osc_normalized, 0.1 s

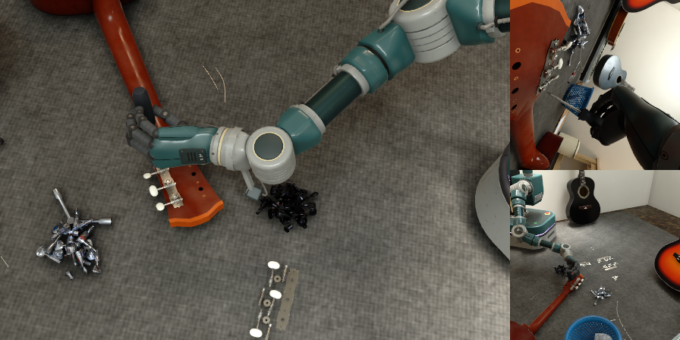R 587 -573 147, -2 -97 -25, 100 -2 3, 19, tips 4 28 123, 21 61 125, 4 63 126, -13 64 123, -26 59 109. Camera 823 -86 1004, -34 -33 -88, -80 60 8

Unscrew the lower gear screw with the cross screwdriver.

[-0.006, 0.000, -0.002, 0.006, 0.031, -0.189, 0.92, 0.000, 0.000, 0.000, 0.000, 0.000, 0.000, 0.000, 0.000, 0.000, 0.000, 0.000, 0.000, 0.000, 0.000, 0.000]
